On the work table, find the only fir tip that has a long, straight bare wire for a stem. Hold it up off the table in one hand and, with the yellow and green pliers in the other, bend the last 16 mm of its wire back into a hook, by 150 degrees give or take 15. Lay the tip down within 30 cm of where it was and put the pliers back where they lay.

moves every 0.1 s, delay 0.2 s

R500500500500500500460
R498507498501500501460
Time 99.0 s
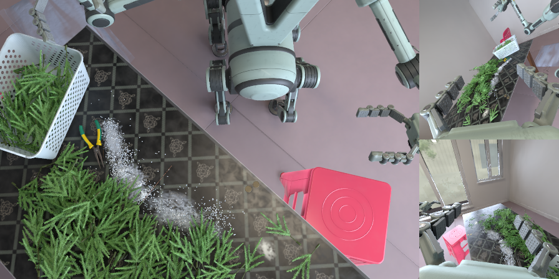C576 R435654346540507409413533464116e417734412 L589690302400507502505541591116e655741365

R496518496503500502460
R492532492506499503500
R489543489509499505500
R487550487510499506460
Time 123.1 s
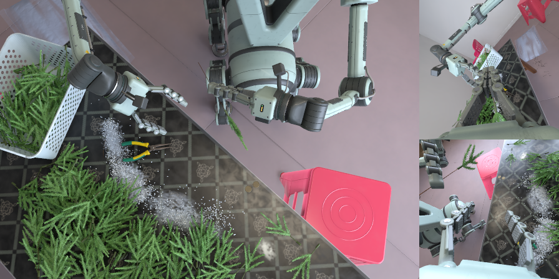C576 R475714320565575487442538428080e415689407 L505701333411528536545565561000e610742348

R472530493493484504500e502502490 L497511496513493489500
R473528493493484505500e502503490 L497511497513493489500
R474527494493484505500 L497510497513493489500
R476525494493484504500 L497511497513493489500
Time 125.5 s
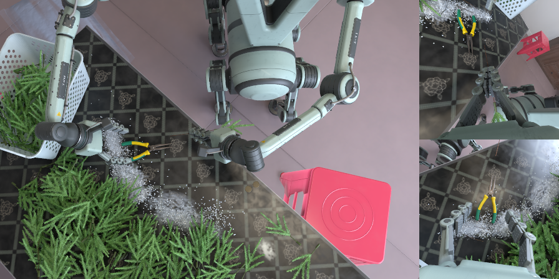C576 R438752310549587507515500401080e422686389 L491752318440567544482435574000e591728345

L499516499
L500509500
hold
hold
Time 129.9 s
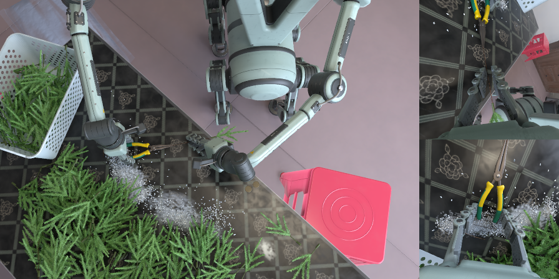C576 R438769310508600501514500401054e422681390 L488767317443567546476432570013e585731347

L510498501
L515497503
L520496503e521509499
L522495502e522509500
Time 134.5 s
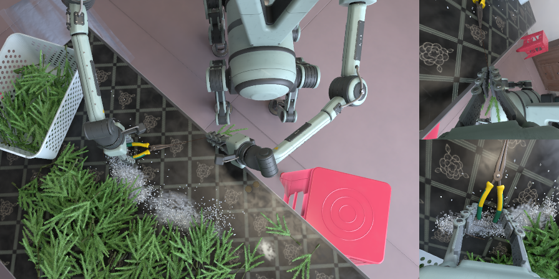C576 R438769310508600501515500401054e422681390 L504763319443568546476432570003e602736346

hold
hold
hold
hold
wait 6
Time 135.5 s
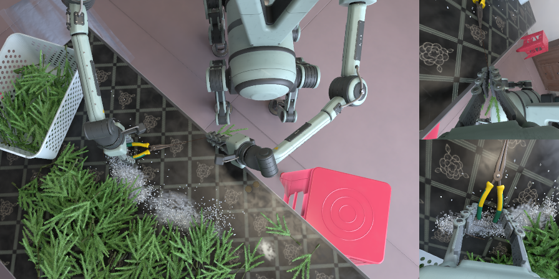C576 R438769310508600501515500401054e422681390 L504763319443568546476432570003e602736346

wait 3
L500500500494502499500
L499499500488504498500
L499499500485505498500
L500499501485505498500
L500500501486505498500
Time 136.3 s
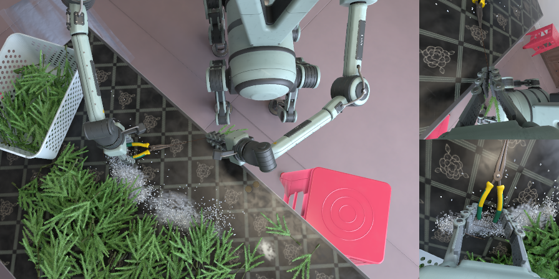C576 R438769310508600501515500401054e422681390 L503763319446574539477442578003e603735346

L500500500486505498500
L499499500486505498500
L499499501487504498500
L500500501492503499500
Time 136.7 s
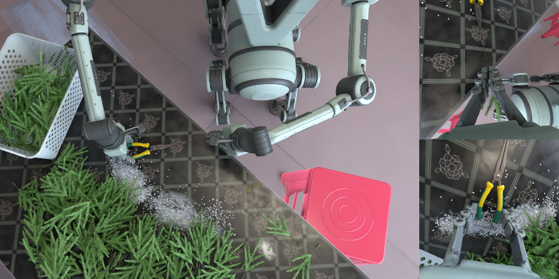C576 R438769310508600501515500401054e422681390 L503763319451583525481462591003e605732345

L500500500
hold
hold
hold
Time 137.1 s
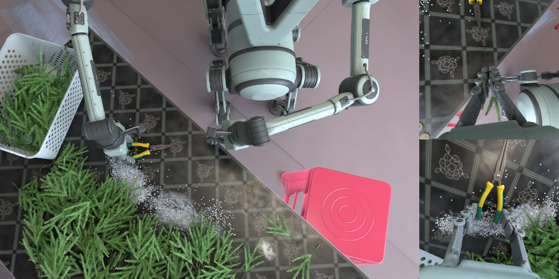C576 R438769310508600501515500401054e422681390 L503763319453586517483472594003e607730344

R500494500 L500495500500500501500
R500487500 L501490500500501502500
R500481501500501500500 L502488498499502506500
R499478502500503500500 L502490496499503510500
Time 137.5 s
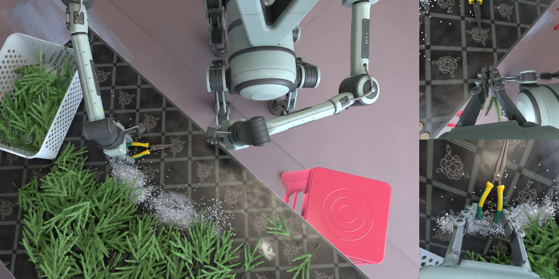C576 R438767310508600501514500401054e422681390 L503761319452586517483472594003e607730344

R498478505500507500500 L502492489500507512500
R498480508500511501500 L501493485500510511500
R497481510501513501500 L498493489500505509500
R497482510501514501500e496500512 L497492497500496507500
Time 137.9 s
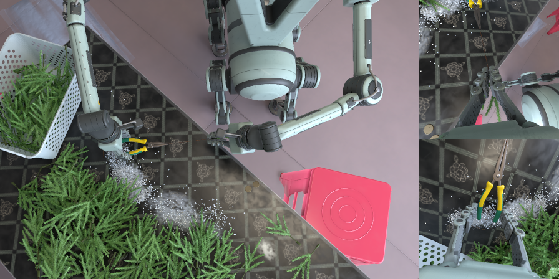C576 R438758312507600500506499400054e422679394 L504757316441578521495471595003e611732345

R499484511501516501500e495503512 L496491504500490505500
R500487512501517501500 L495491507501487503500
R501491511501517501500 L493494508502486501500
R502495511501517501500 L492497507502486500500
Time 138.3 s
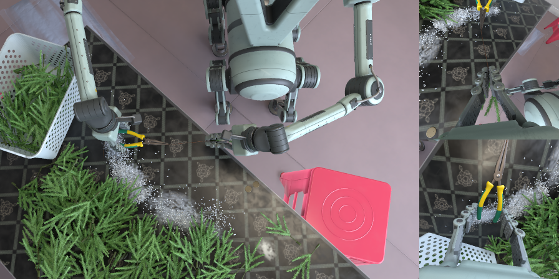C576 R437751317505600500485501401054e419679400 L503754315433572516490470595003e613735346

R503497510501517501500 L492499506502486500500
R504498510501517501500 L491499506502486501500e500506502
R506499509501518500500 L490499506502486500500
R507499509501518500500 L489499506502486500500
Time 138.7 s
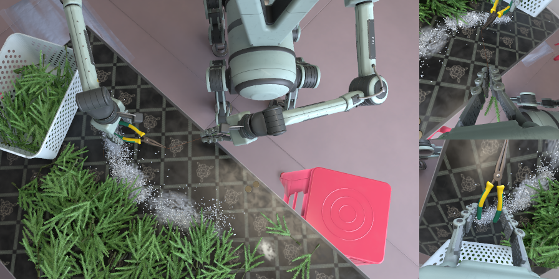C576 R438748322503600500461501408054e418679404 L500752318431572502469468589003e616736347

R508499508501517500500 L488498505502486499500
R509499507501517500500 L488498504502486499500
R510500506500517500500 L488498504502486499500
R511500505500517500500 L487498504501486499500
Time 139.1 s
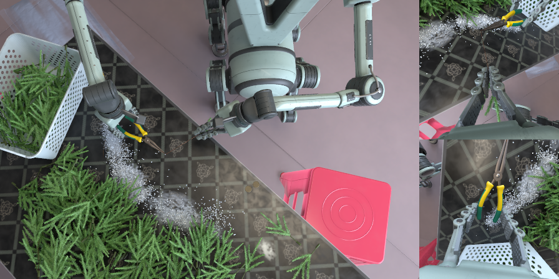C576 R441748326502600501438502421054e417680407 L495752320432573489449466579003e614737347

R512500504500517499500 L486498503501486498500
R513500503500517499500 L485498502501486498500
R514500502500517499500 L485498501500486498500
R515499501499517499500 L485498501500486498500
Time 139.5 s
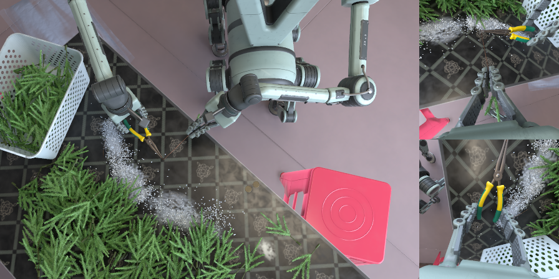C576 R446748328502600500420502440054e417680408 L489751321439575475432466565003e607735345

R515500500499517499500 L484499500500486498500
R516500498499517499500 L484500499499486498500
R516501496499516499500e504493493 L484500499499486498500
R517500496498516499500e504493494 L485500498499488499500
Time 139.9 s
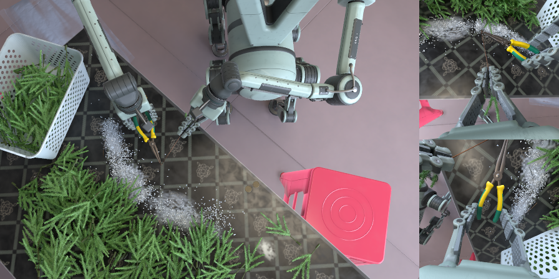C576 R453748328502600499407502462054e418676407 L482750321448577462418468548003e596732345

R517501495498517500500e506491492 L490501495499494499500
R518501493498516500500e508488490 L497501492499500500500
R517501492498515499500 L505502489499508500500
R515502492498514499500 L511502486499515499500
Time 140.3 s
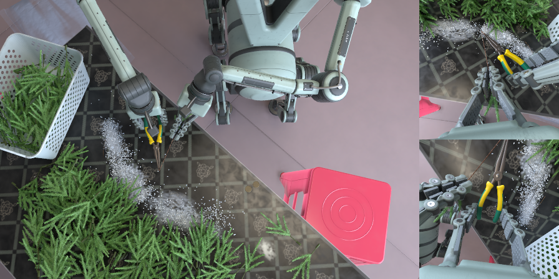C576 R460749327501600497401500486054e421672403 L477750319456577454411471536003e585729346

R513504492498512500500 L514504485499517499500
R512506492498511500500 L514506484499517498500
R514510491498512500500 L513510483499517498500
R515514489498514501500 L512513481499516498500
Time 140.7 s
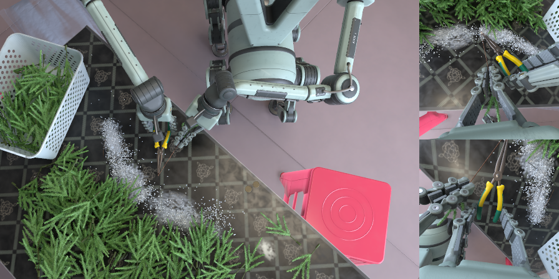C576 R467751324500600495400500506054e425667398 L481752312448576462421472554003e593729345

R515518487499514501500 L511517481498515498500
R514520488499513500500 L509520482498514498500
R508524492499509500500 L505523490498509498500
R502525497 L502525497499503498500
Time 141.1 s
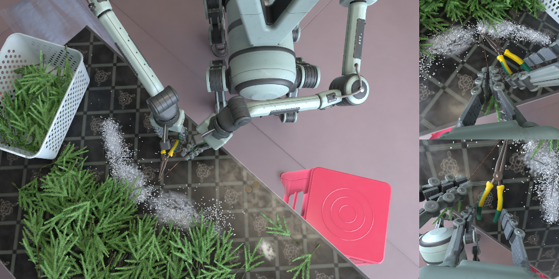C576 R474758319498600494404499527054e432662389 L486758304442578474435476572003e600731344

R499521500 L500522500
R499515500 L501516501500500499500
R500508500 L501508500
hold
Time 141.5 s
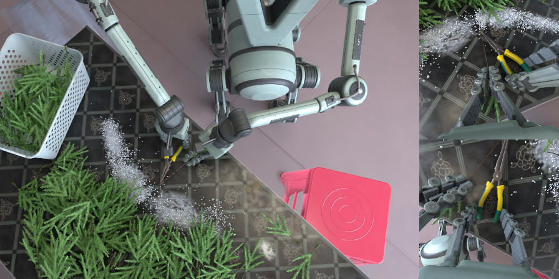C576 R475768318498600493405500532054e435663383 L487768302442578476439478576003e601734346

R499500500
hold
hold
R499500500500500500511
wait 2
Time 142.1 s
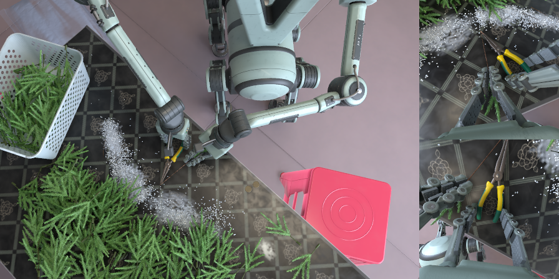C576 R475769318497600493405500532054e435664382 L487768302443578476439478576003e601735346

hold
hold
hold
hold
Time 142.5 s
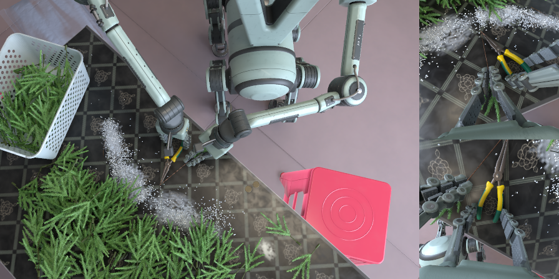C576 R475769318498600493405500532057e435664382 L487768302443578476439478576003e601735346

hold
hold
L501499501
L501495501
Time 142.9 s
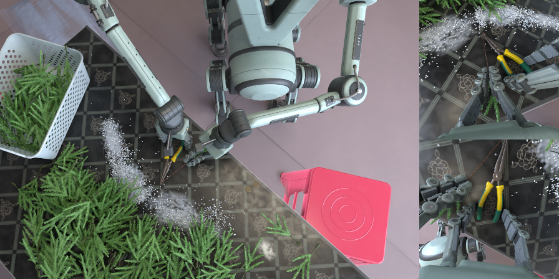C576 R475769318497600493405500532065e435664382 L487768302442578476439478576003e601735346

L500486500
L499480499
L500480499
L500484500
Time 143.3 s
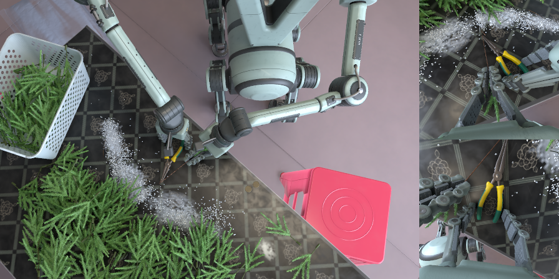C576 R475769318497600493405500532065e435664382 L487764303443578476439478576003e601734345

L500491500
hold
hold
R500501500502500499500
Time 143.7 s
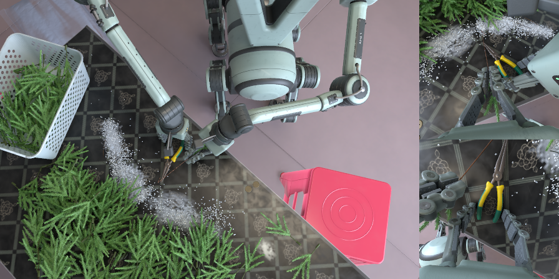C576 R475769318497600493405500532065e435664382 L487759303443579477439478576003e600730344

R500500500505500498500
R500500500509500497500
R501500500511500496500
R501500501512500496500
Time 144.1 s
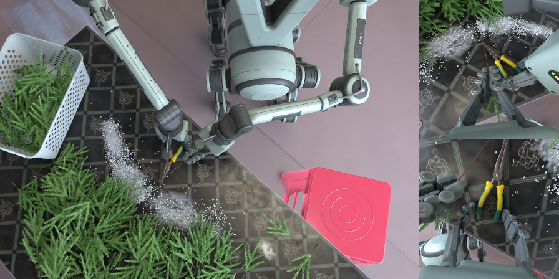C576 R475769318499600498405500532065e435665381 L487759302443579476439478576003e600730344

R501500501512500496500
R500500500509501497500
R500500500506500498500
R501499500503500498500
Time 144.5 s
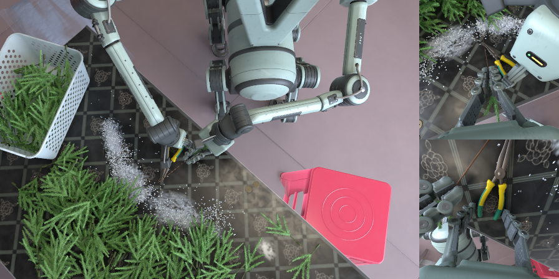C576 R475769318505599516405500532065e437668375 L487759302443579476439478576003e600730344

R500500500
R500500500500500500500
R500500500500500501460
R500500500500500500460
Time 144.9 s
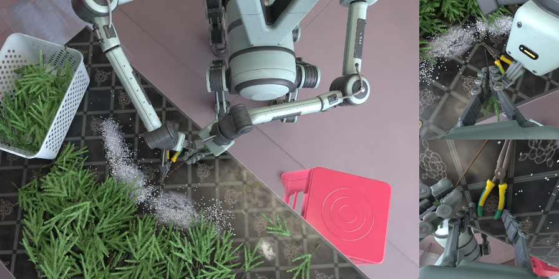C576 R475769318508598520405501532065e438669373 L487759302443579476439478576003e600730344

R500500500500500500460
hold
hold
R500500500500500500460
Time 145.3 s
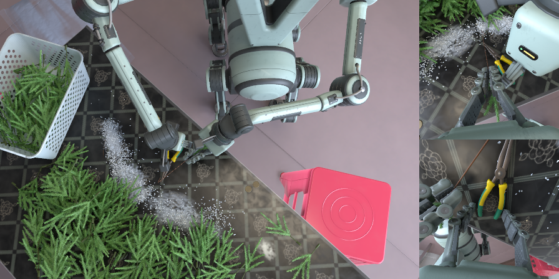C576 R475769318507598520405500532064e438669373 L487759302443579476439478576003e600730344

R499501500500500500490
R499501500500500500490
R499501500500500500490
hold
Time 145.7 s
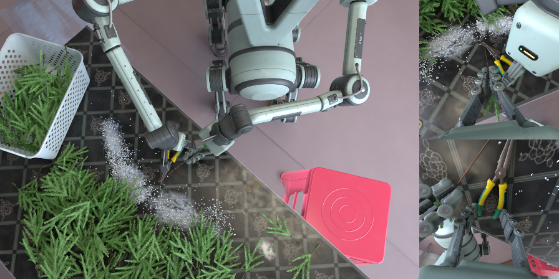C576 R475769318507598520405500532053e438669373 L487759303443579476439478576003e600730344

R500501500
hold
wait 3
R500493500
R498483500
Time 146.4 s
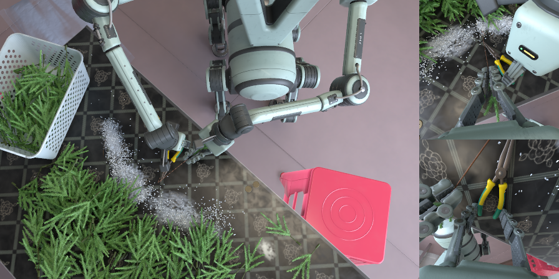C576 R475769318507598520405500532053e438669373 L487759302443579476439478576003e600730344

R491474501500497500500e493496512
R480471503500493500500
R467473506500490500500
R457476507500487500500 L499500500499500500500
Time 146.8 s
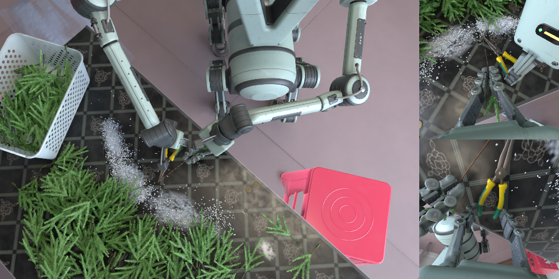C576 R473762318507598520405500530053e437667376 L487759302443579477439478576003e600730344

R452482508501486500500 L493501501497499501500
R450487508501486501500 L487503501495497503500
R448494509500486501500 L481505501493496505500
R447498509500487501500e485514518 L479506500491497505500
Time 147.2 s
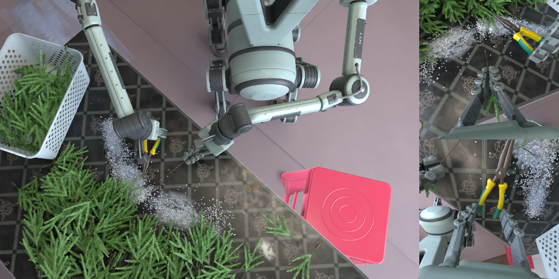C576 R456752321504598521401501512053e430668386 L486759302442578475438479576003e600730344

R447502509501487501500e487515515 L486508500494498503500
R448505508500486501500e489514513 L494511501498499502500
R450511508500486501500e490515511 L499513501
R452517508500486501500 L500512500
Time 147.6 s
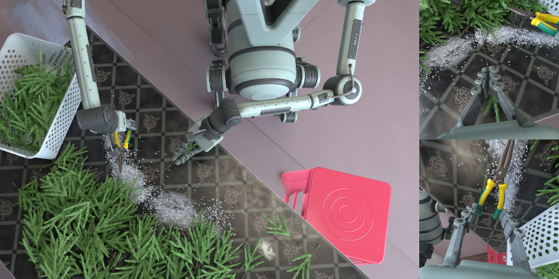C576 R433750325500598522400501492053e423674395 L478762302440571464436483575003e596734346

R455521507500486501500 L500510500
R461522506500487501500 L500507500
R475519504500492501500 L501504500
R488517501500496501500
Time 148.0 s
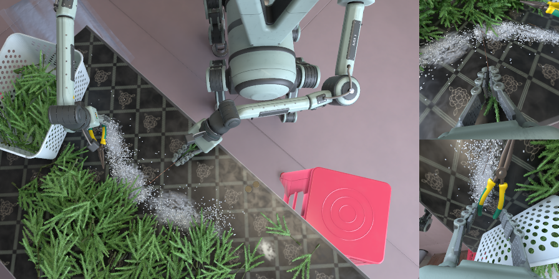C576 R412757328495598521404501471053e419681399 L478767303439570464436483575003e596737347

R496516500
R499515500
R500511500
R500508499499500500511 L500500500499500500516
